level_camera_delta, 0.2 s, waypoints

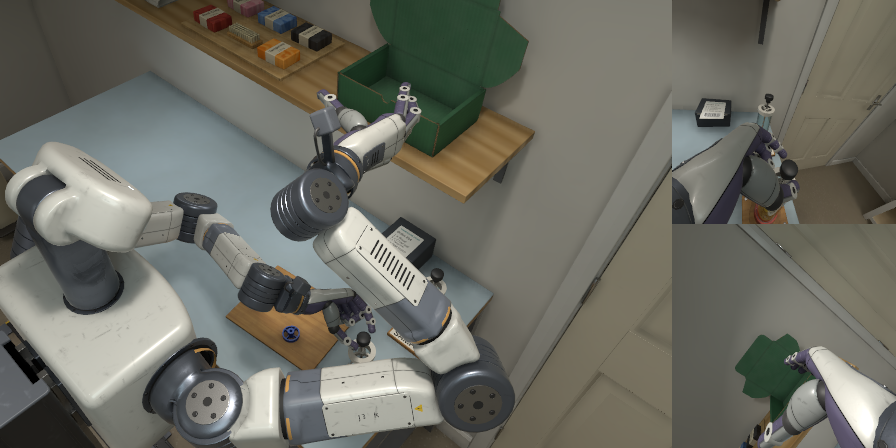R 56 444 653, -16 0 99, 99 2 16, 96, tips 15 -12 123, 21 106 124, 4 106 125, -13 107 122, -28 104 102. L 80 930 557, 58 62 -53, -67 -1 -74, 21, tips 15 -21 124, 15 -72 125, 7 -43 70, -10 -41 60, -22 -41 54. Camera 1160, 2 74 67, 100 -3 0

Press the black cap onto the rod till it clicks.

R500499500 L500495500501501499501t500501500i500500500m499499503r500500504l501502504
